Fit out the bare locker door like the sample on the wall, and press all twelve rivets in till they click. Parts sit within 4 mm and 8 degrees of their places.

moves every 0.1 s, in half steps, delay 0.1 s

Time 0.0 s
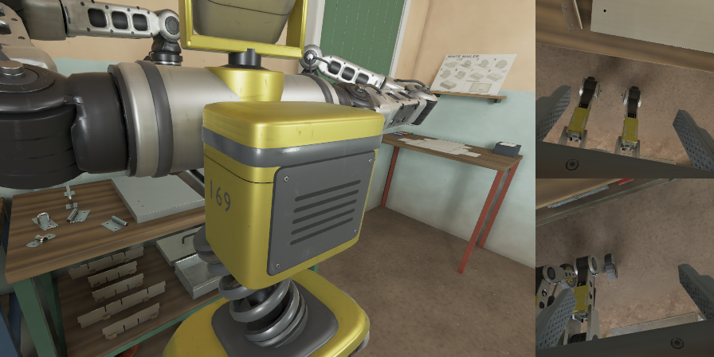C522 R528544449500600500581500559110e593513428 L441535420500600500581500559110e397487364

hold
B500500498
B500500493
B500500487
B500500480
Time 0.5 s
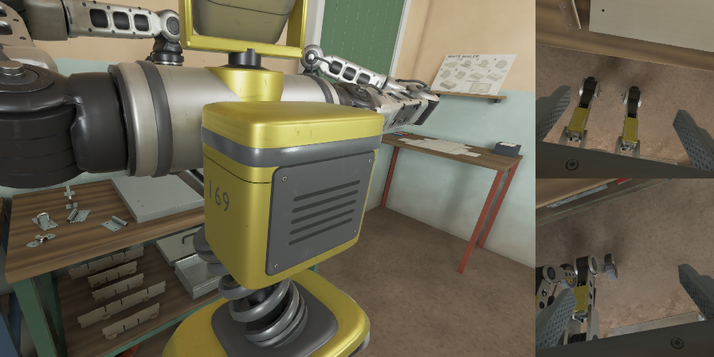C522 R530544449500600500582500558110e593513427 L442535421500600500582500558110e397487365

B500500473
L502500501 B500500466
R503500499 B500500460
B500500454
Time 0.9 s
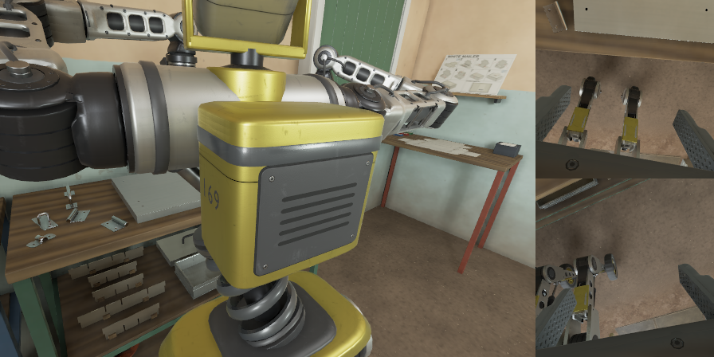C522 R539544446500600500586500550110e600513419 L450535426500600500586500550110e400487372

B500500448
B500500443
B500500438
B500500433
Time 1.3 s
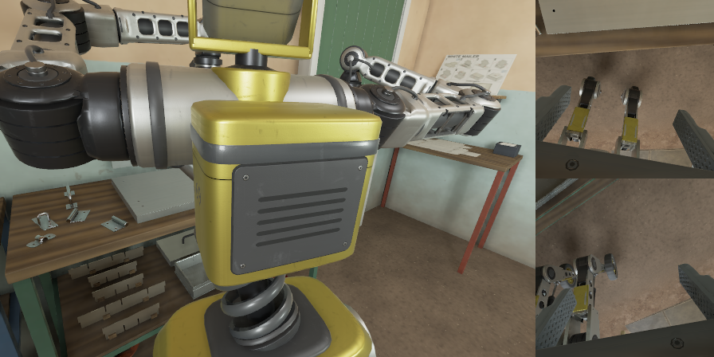C522 R556544438500600500593500536110e611514403 L464535432500600500593500536110e406487387

B500500429
B500500425
B500500422
R501500498 L502500501 B500500419
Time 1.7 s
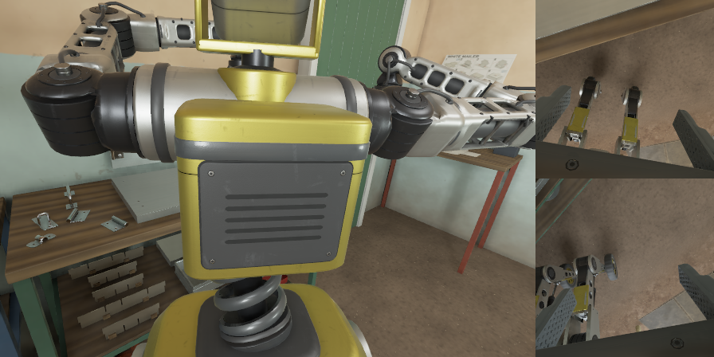C522 R576544423500600500599500515110e622514378 L486535437500600500599500515110e419487405

B500500417
B499500416
B499500415
R500500500 B500500414
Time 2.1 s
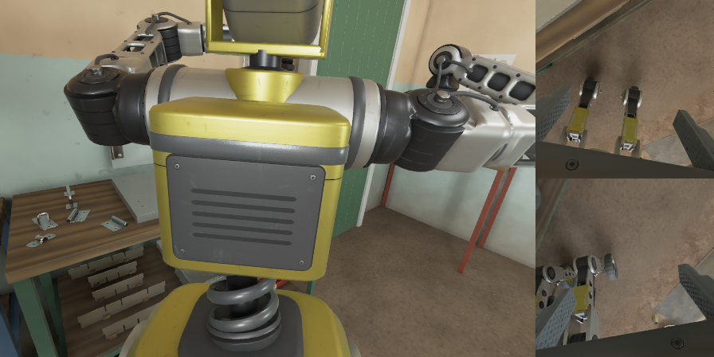C522 R595544400500600500600500490110e629514346 L511535437500600500600500490110e438487422

B500500414
L500500500 B500500415
B500500416
B500500417
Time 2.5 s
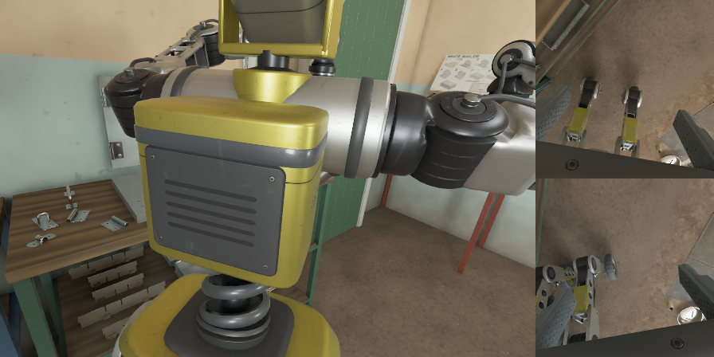C522 R608544374500600500594500465110e626514312 L536535430500600500594500465110e461487434

B500500419
B500500422
B500500426
B500500430
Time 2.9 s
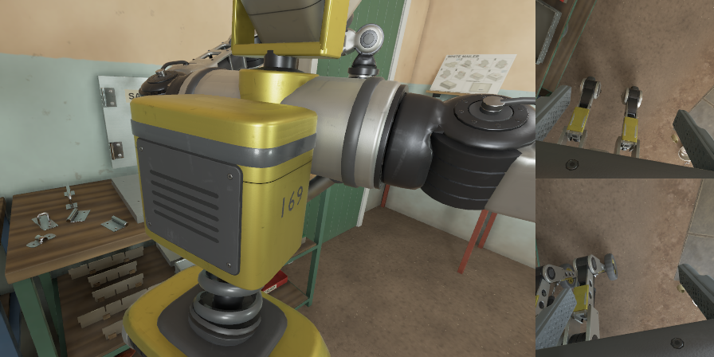C522 R614544346500600500583500444110e617514282 L557535419500600500583500444110e486487440

B500500434
B500500438
B500500443
L499500502 B500500448
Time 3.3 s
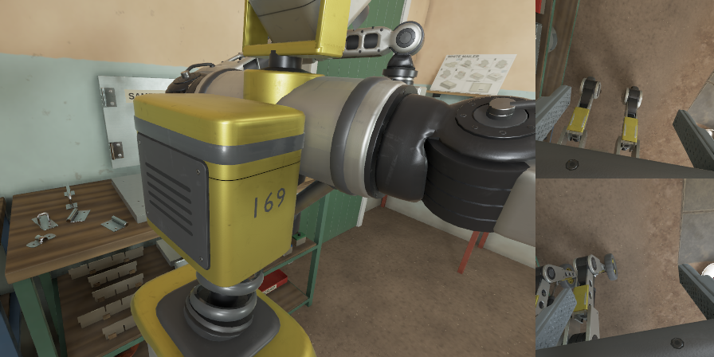C522 R613544324500600500571500429110e603514259 L572535406500600500571500429110e506487440

B500500454
R501500503 B500500461
B500500467
B500500473
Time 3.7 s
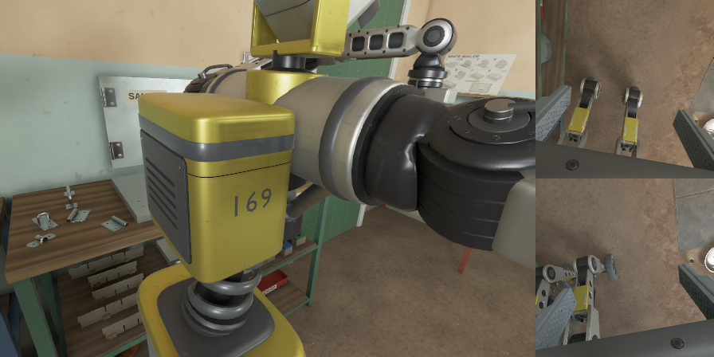C522 R611544309500600500561500421110e592514245 L580535396500600500561500421110e521487438

B500500480
L497500501 B500500487
R499500502 B500500493
hold
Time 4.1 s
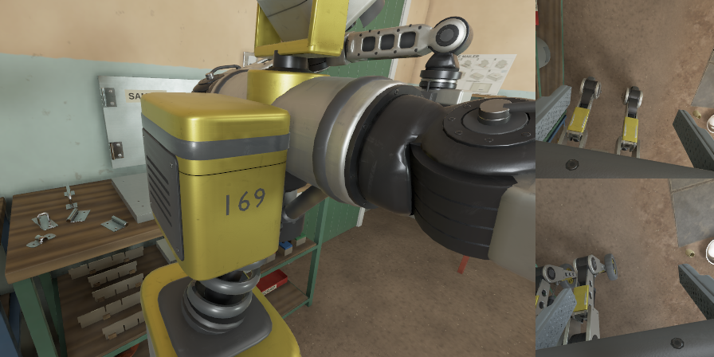C522 R609544303500600500556500417110e586514240 L583535391500600500556500417110e527487437

hold
hold
B503500504
B511500513
B522500525
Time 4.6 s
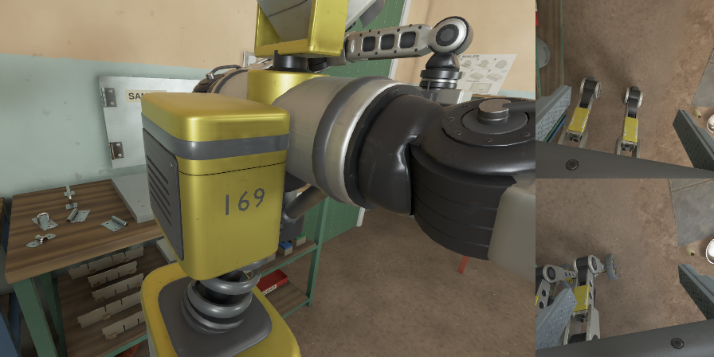C522 R609544303500600500557500418110e586513240 L583535391500600500557500418110e527487437

B533501538
R503500504 B542502549
L500502504 B550503559
R500500504 B556503567
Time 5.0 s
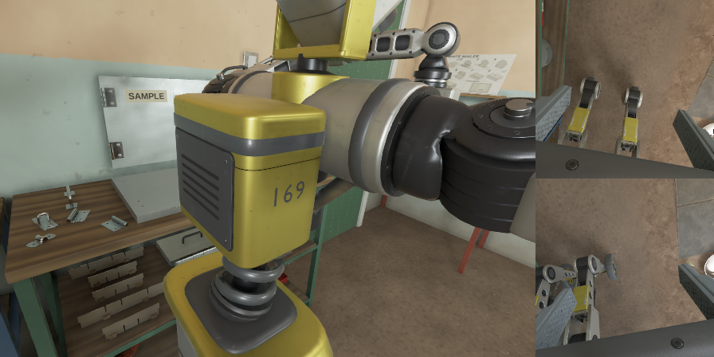C522 R622544323500600500565500424110e606513257 L587535407500600500565500424110e527487447

B561504572
B564505576
B566505578
B565505578
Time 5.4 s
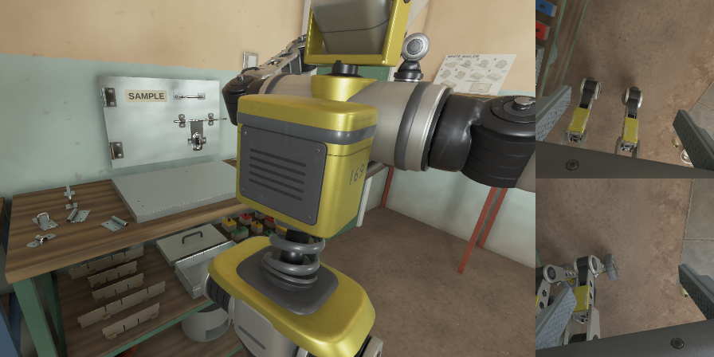C522 R642544366500600500579500439110e640513298 L589535441500600500579500439110e522487467

R500500500 B563504575
L498498499 B559504571
B554503564
B547503556
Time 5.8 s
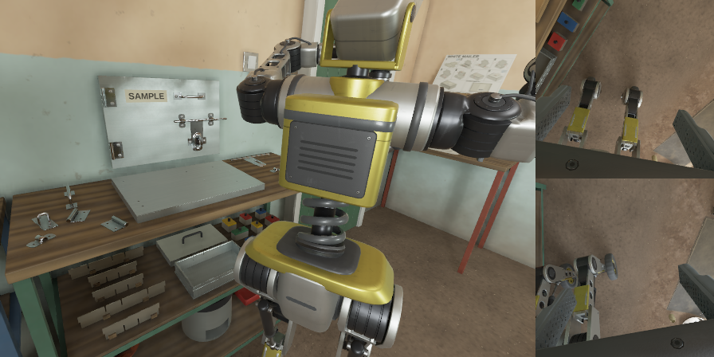C522 R653544416500600500591500458110e665513349 L584535477500600500591500458110e513487487

B539502546
B529501535
B519500523
R502500496 L502500496 B509500511
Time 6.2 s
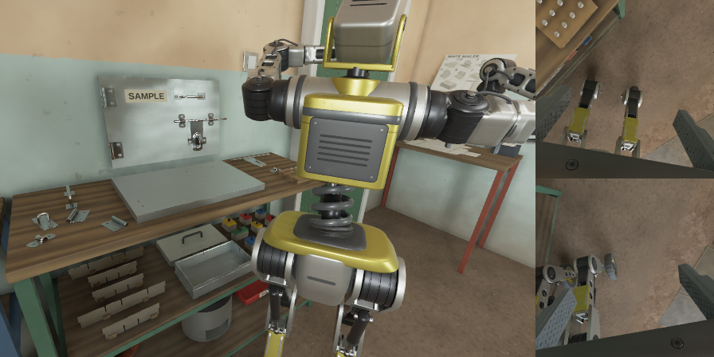C522 R653544448500600499596500472110e676513383 L577535499500600500596500472110e505487499

R501500494 L502500496
hold
L501498498
hold
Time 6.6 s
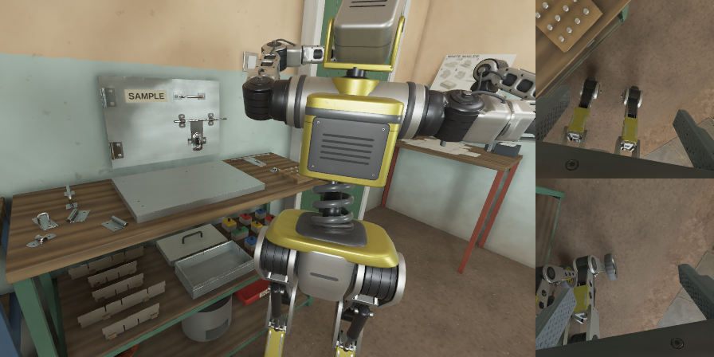C522 R653544451500600500596500474110e676514387 L576535501500600500596500474110e504487500

R501500503
hold
hold
hold
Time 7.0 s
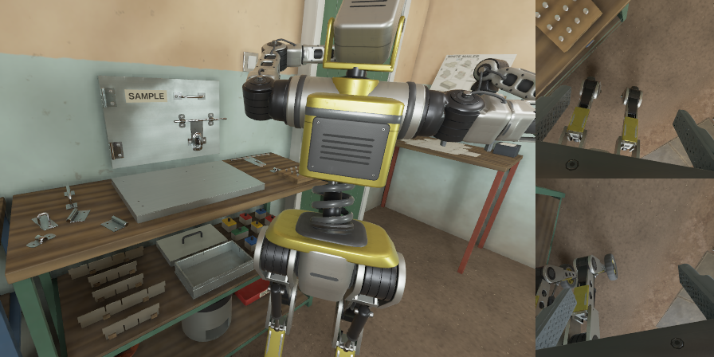C522 R653544451500600500596500474110e676513388 L576535501500600500596500474110e504487500

L474506498500500500460
L442512495500502500460
L407520494498504499460
L386524492497504501460
